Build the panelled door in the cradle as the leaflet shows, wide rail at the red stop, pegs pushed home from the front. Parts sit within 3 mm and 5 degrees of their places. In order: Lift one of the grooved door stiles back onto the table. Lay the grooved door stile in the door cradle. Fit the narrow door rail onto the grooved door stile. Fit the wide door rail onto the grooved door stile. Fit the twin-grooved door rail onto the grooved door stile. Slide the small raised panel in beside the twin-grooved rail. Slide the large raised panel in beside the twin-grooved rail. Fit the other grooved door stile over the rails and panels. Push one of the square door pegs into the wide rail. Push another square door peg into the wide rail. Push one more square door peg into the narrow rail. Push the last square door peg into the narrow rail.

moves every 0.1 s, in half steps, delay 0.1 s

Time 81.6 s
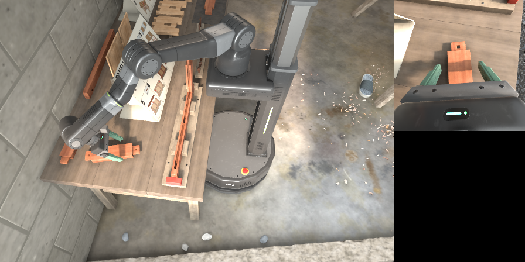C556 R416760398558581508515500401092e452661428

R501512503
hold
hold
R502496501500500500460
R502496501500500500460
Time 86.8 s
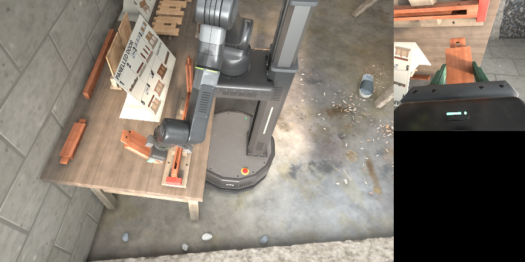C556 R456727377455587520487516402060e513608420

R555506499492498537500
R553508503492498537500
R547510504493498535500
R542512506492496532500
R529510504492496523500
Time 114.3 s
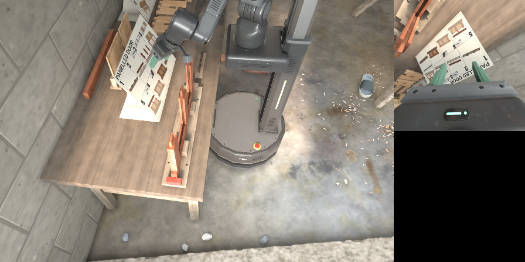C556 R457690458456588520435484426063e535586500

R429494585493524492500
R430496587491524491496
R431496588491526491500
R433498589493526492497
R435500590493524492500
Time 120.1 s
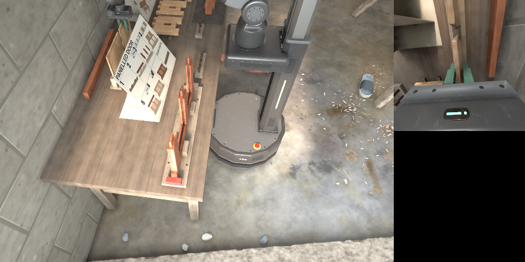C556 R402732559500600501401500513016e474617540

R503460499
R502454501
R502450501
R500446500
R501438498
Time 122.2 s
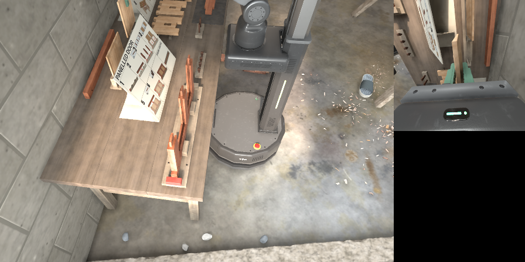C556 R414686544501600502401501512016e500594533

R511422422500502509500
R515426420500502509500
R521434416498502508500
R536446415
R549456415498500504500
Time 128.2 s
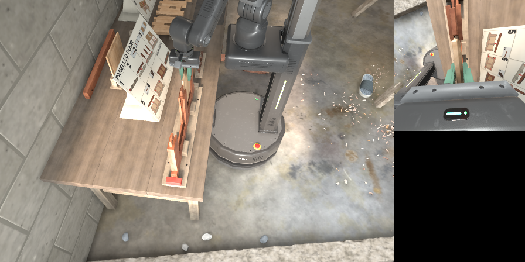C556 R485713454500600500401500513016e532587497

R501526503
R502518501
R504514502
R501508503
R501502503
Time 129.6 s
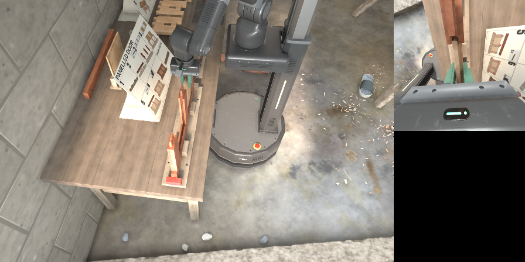C556 R485721454500600500401500513016e529591492

R499498502
hold
hold
R501494503
R503480504
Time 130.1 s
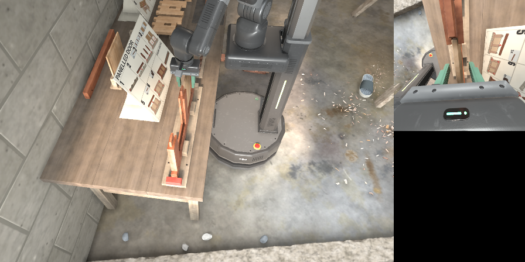C556 R485721454500600500401500513046e529591492

R503462504
R502442501
R501432503
R498430504
R489438508
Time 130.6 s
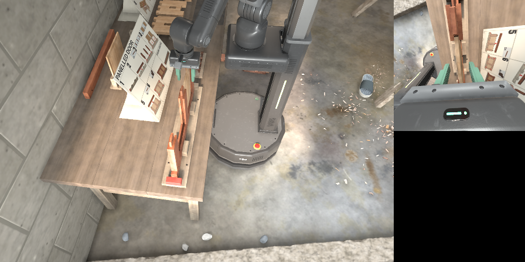C556 R485710454500600500401500513046e534586499

R472452515501500498500
R450466526
R429474537
R412478547
R406482550
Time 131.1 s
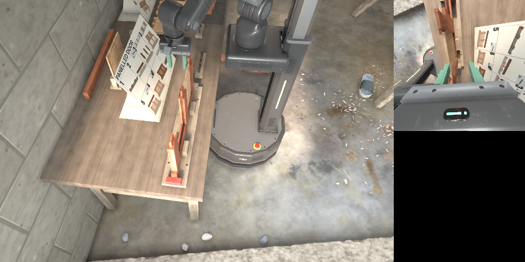C556 R475698459501600500401501513046e533584505

R406486550
R408490551503500499500
R407490553
R407492553
R407492553
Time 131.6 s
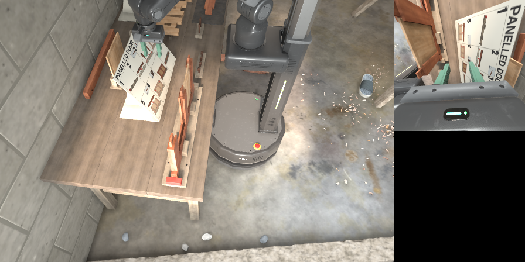C556 R449695472502600501401502513046e520588507

R409490554
R409490554501498503500
R410490557
R413496558499500502500
R415504559498500504500
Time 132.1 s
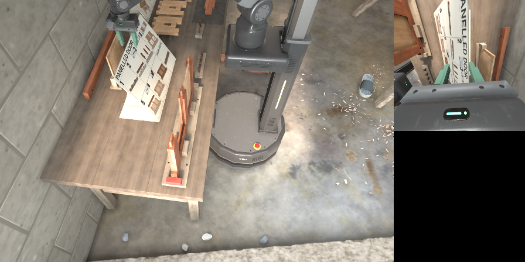C556 R424693486501600501401501512046e504595509

R418518558
R426538559
R437554555
R447562549500498500500
R460556542
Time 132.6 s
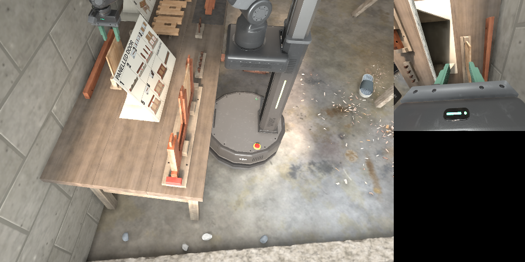C556 R403700501500600500401500512046e488606513

R473542531
R485524519
R495510509
hold
hold
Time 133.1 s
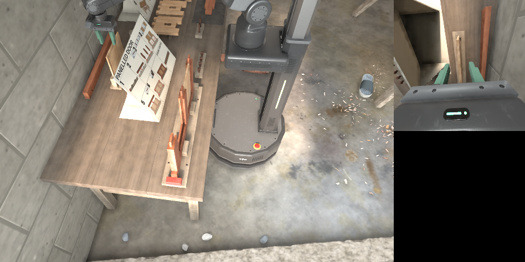C556 R396710508500600500401500511046e480614515

hold
hold
hold
R504496500
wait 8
R503514508
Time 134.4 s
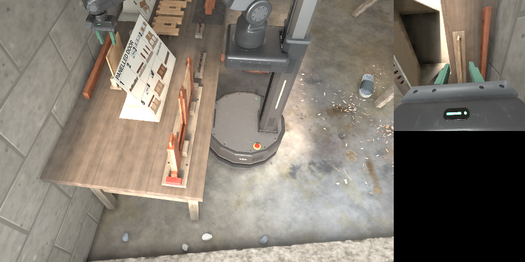C556 R396710508500600500401500511046e480613515

R502532514500502500500
R502552514
R503562508
R503566504
R502560501
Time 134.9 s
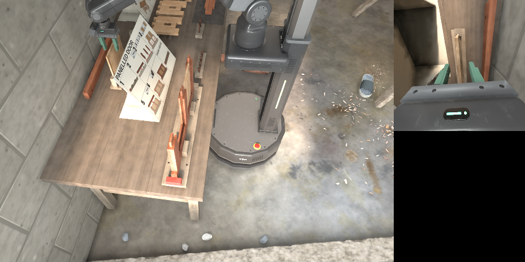C556 R396722510500600500401500512046e477617515

R504548502
R504532502
R502516501
hold
hold
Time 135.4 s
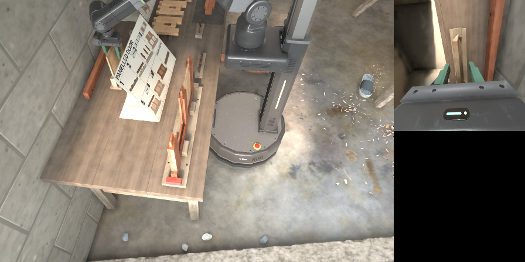C556 R396732510500600500401500512046e473622514

R504498502499500502460
R504498502499500502460
R501496503500500500460
hold
R502498501500500500460
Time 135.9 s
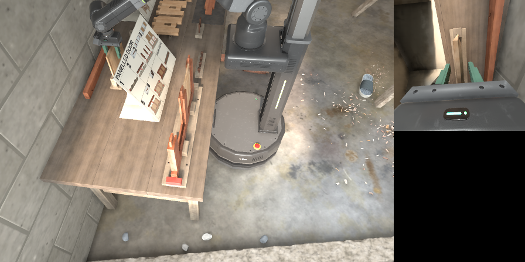C556 R396732510500600500401500512032e474622514

R502500501500500500479
hold
hold
hold
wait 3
R504486502
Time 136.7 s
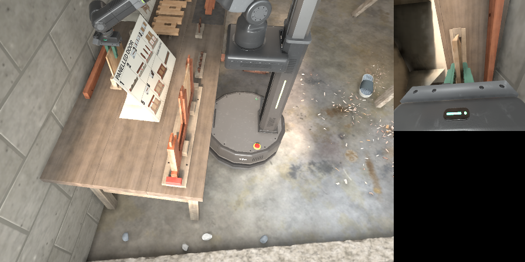C556 R396732510500600500401500512016e473622514

R502474501
R502460501
R502452501
R502448501
R502444501
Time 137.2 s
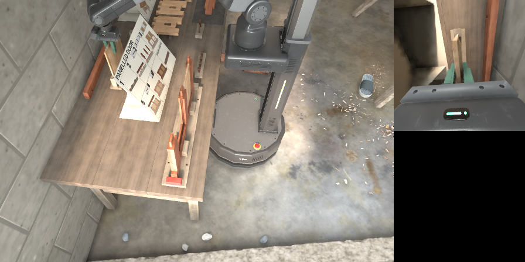C556 R396724510500600500401500512016e476619515

R502438501
R502434501
R504444502
R504462502
R501480503
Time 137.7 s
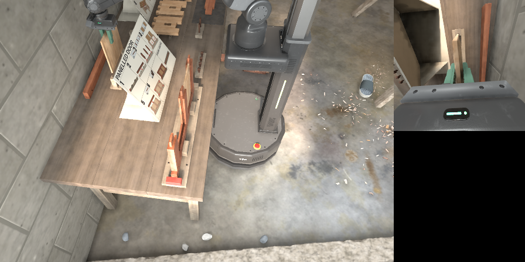C556 R396709510500600500401500512016e480613516

R501492503
hold
hold
R506484488
R509470473499500502500
R512452452500500504500
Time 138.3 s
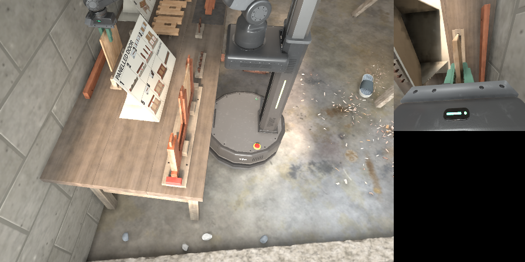C556 R396707510500600500401500512016e481612516

R515438436
R518428426502500505500
R518426422
R521424421500500504500
R521426421499500506500
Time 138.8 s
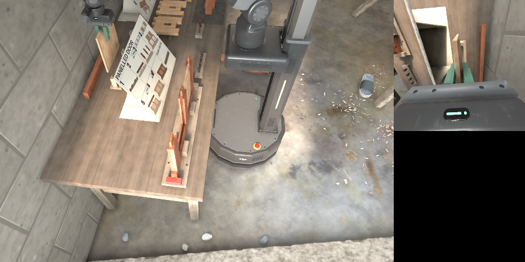C556 R400692492496600500401496512016e489606509

R526426421501500507500
R527428422501500507500
R530428421
R533432420500500504500
R540438419500500504500
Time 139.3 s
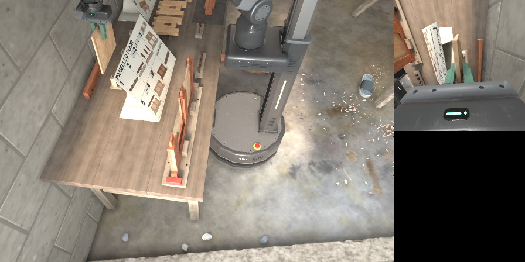C556 R406673470491600501401491512016e498603501

R548444417500500504500
R559456418
R569470421500500500500
R577482423499500497500
R580490425500500496500
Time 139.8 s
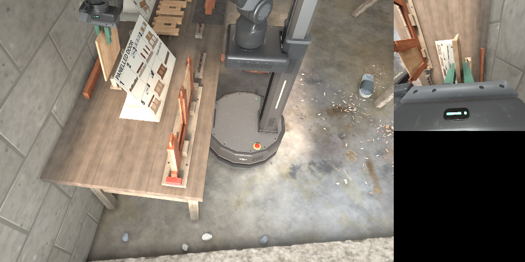C556 R419661448489599501401489513016e507600493

R583494428500500496500
R584498429500500496500
R588500431498500495500
R590502432498500495500
R589504434500500496500
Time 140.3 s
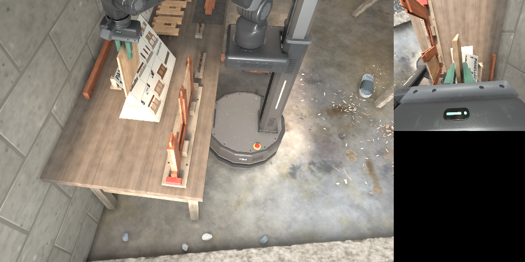C556 R441660428493600501401493513016e517598487

R591504435500500496500
R591506435498500495500
R590508436498500495500
R585514441
R577516448500500496500
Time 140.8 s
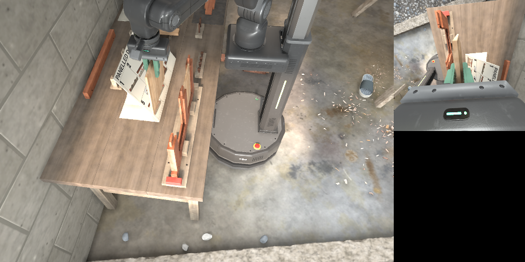C556 R465662410497600500401497513016e526598480

R556514462
R535510476499500497500
R519504490
hold
hold
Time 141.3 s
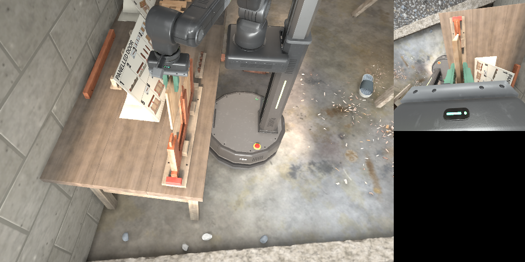C556 R478666400500600500401500513016e531599476

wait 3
R500496504
hold
hold
R501498503
hold
hold
R501496503
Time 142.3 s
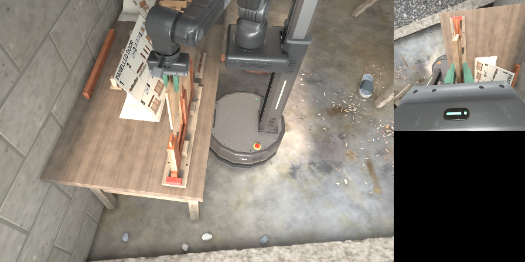C556 R478666400500600500401500513016e531599476

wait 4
R501512503
R502526501
R502536501
R503536504
R503530504
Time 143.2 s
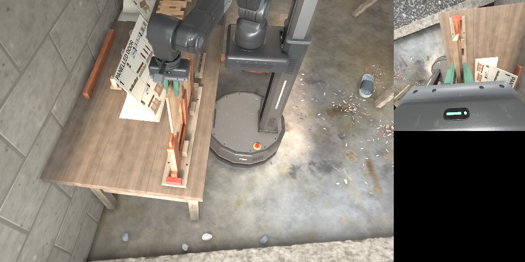C556 R478673400500600500401500513016e531600476

R501522503
R501518503
R501516503
R501508503
hold
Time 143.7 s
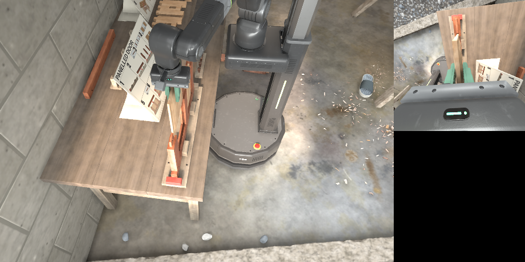C556 R478679400500600500401500513016e530601475

hold
R501514503
R501534503
R501558503
R502572501
R503580504
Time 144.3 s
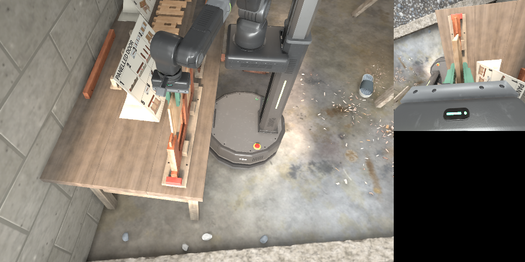C556 R478686400500600500401500513016e529602473

R503582504
R501580503
R501580503
R501570503
R501558503
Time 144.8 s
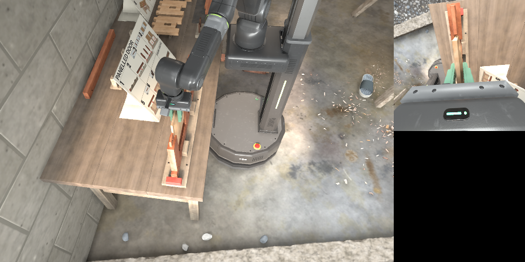C556 R478709400500600500401500513016e527608467

R502540501
R502526501
R503516504
R503514504
R501508503
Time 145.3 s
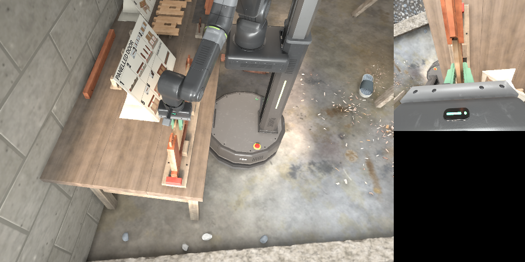C556 R478720400500600500401500513016e525612464

hold
hold
R502500501500500500530
hold
hold
R501500503
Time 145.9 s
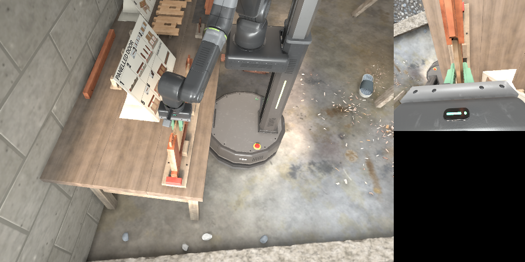C556 R478721400500600500401500513021e525613463

hold
R501498503
R501490503
R502472501
R502452501
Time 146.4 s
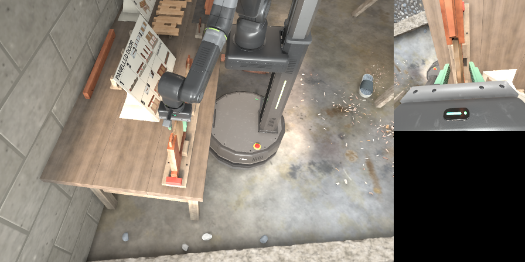C556 R478721400500600500401500513046e525613463

R501436503
R498428504
R493430505
R477442509497500501500
R455458517
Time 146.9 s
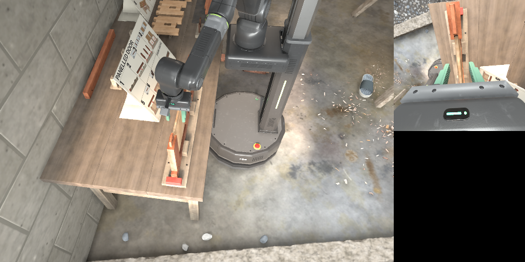C556 R477705400500600500401500513046e527607468

R432472527496498503500
R412484535494498503500
R401494538493500505500
R397500541495500506500
R397504541495498506500
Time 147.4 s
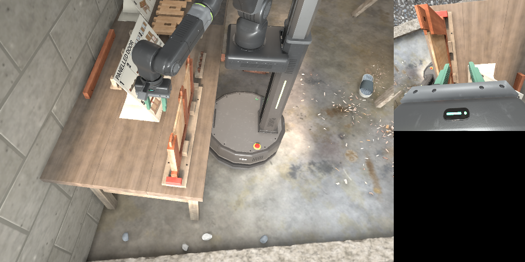C556 R458699407497600495401498512046e519607473

R399510542495498504500
R401512543495500506500
R401512543495500506500
R402512546495500506500
R403514548495500506500
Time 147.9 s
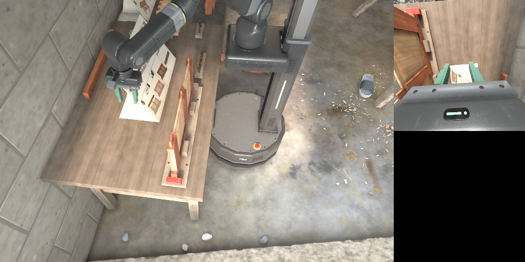C556 R431701418493599490401494512046e505613477

R404514549494500508503
R406516550494498508500
R410520555494498508500
R414524561494500508500
R422528567494500508500
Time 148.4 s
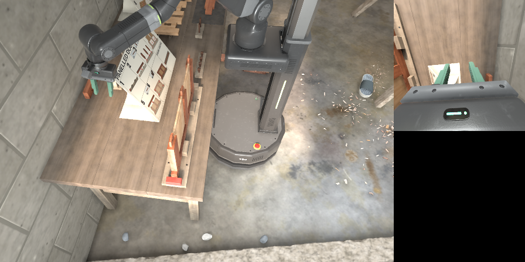C556 R404706431487598485401489511046e490621482

R430532574494498508500
R440536579495498506500
R451540585495498506500
R458544589495498506500
R463546591496498507500
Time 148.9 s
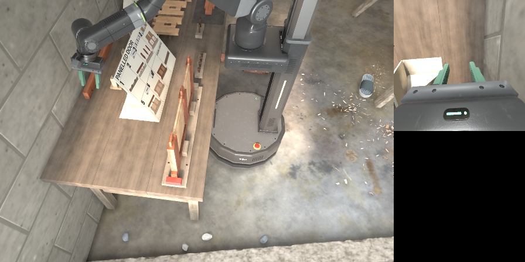C556 R386716451482596479402484511049e479627491

R468546592496498507500
R471548591494498508500
R471548593495498509500
R475548595496500507500
R478546590496500507500
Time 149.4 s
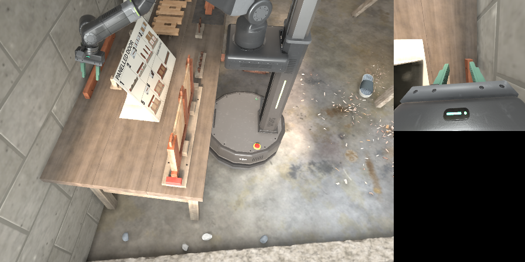C556 R377730475476594475403478509049e471630504

R480544586496498507500
R485538571496498507500
R489524551
R494512529
hold
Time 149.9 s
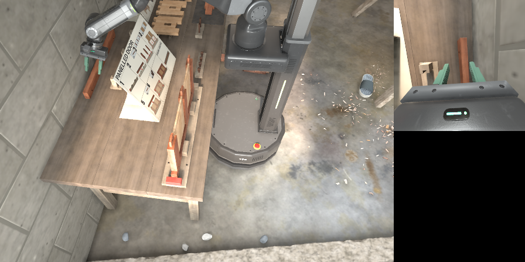C556 R371740495472592471404473509049e466634514

hold
hold
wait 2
R504498502499500502500
R504498500
hold
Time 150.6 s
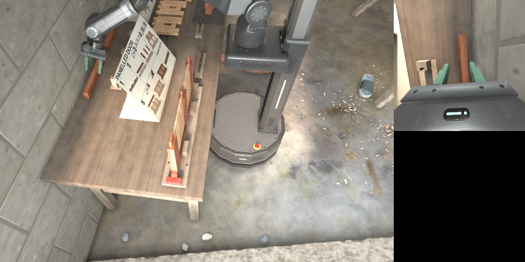C556 R371741496471591471404473509049e465635515

hold
hold
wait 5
R502498517
R502498535
R502498560
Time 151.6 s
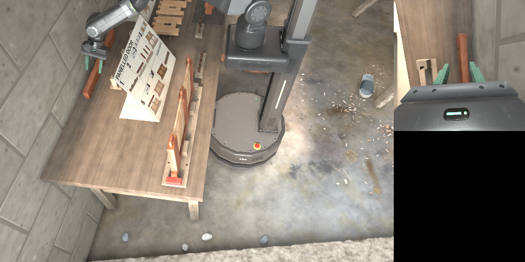C556 R371741498471591471404473509049e465634516

R502498578
R504498592502500501500
R504498597
R503498594
R503500585
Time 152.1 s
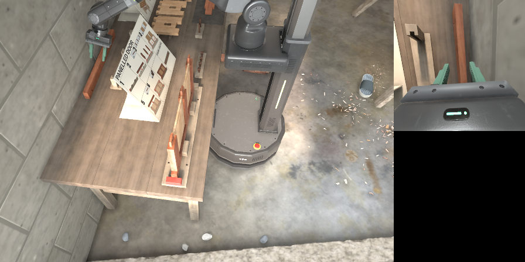C556 R372741520471591472404472509049e464633527

R503500563
R504498540
R502498517
R502498505
hold
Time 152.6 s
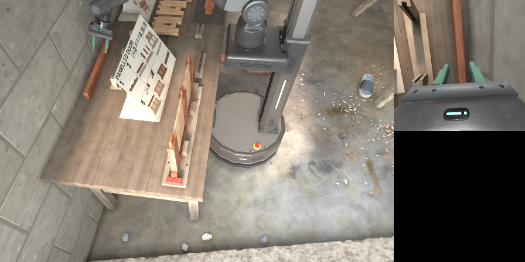C556 R372742532471591472404472509049e464633535

hold
R497514501500502500500
R493532501
R487548500
R485556499
R486558502500500500500
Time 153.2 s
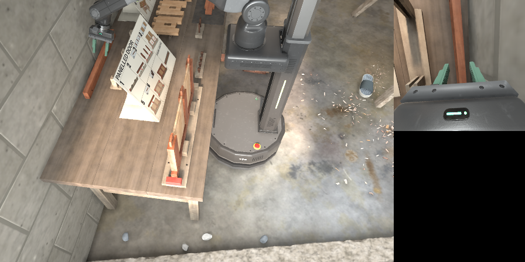C556 R370748532471591472404472510049e461638535

R486554502
R488542501
R493530501
R499514502
hold
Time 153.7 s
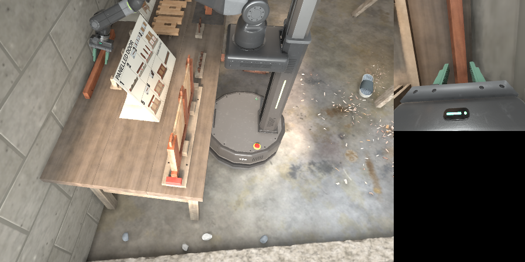C556 R366761532471592472404473510049e456650535

hold
R501498498500500500460
R501498498500500500460
R502498501500500500460
hold
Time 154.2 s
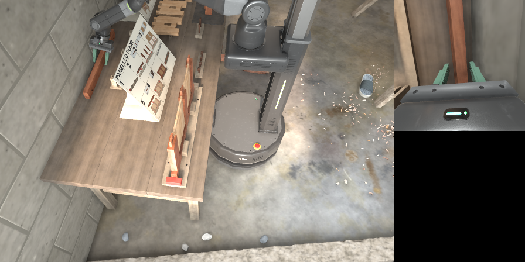C556 R366761532471592472404473510048e456650535

R502500501500500500472
hold
hold
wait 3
R504488500
R509476500
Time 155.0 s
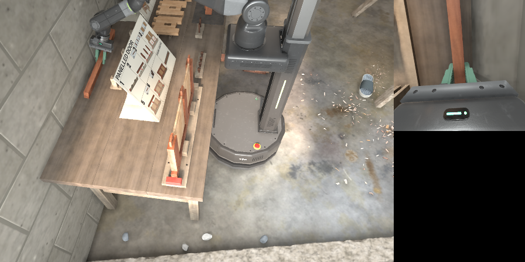C556 R366761532471592472404473510024e456650535

R512458499
R514448498
R514452498
R510466498
R504482500
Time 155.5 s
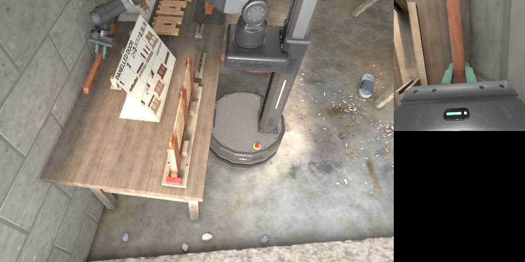C556 R369752532471592472404472510024e459642535

hold
hold
R508486489
R516472474499500497500
R524452454
R531438442499500497500
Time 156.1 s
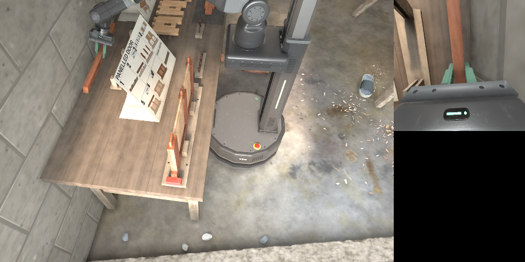C556 R371748529472592472404473510024e461638533

R537428429500500496500
R539426426500500496500
R540426424498500495500
R541426426
R541426426499500497500
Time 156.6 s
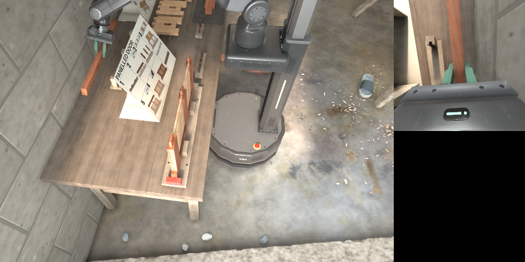C556 R380731511475593472403477511024e471623524

R542426425499500497500
R543426426499500497500
R545428427499502497500
R547428427499502497500
R549428428497500496500
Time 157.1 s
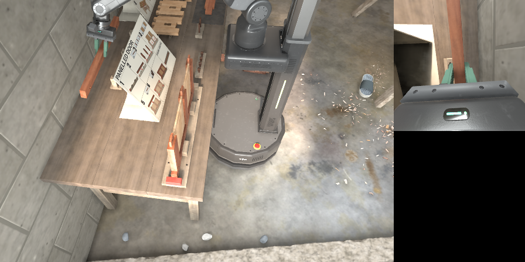C556 R391712491477593472403479512024e484609515

R549430428497500496500
R551432428
R557436426499500497500
R563442427500500496500
R569452428498500495500
